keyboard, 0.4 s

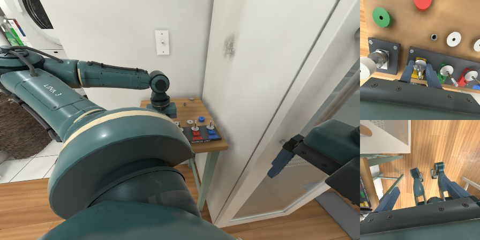R 205 211 72, 0 100 0, 43 0 -90, 110. L -71 339 391, 0 100 0, 99 0 14, 32. Base. Head 65 36. Camera 379, 0 59 81, 100 0 0

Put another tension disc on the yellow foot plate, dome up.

L> z12
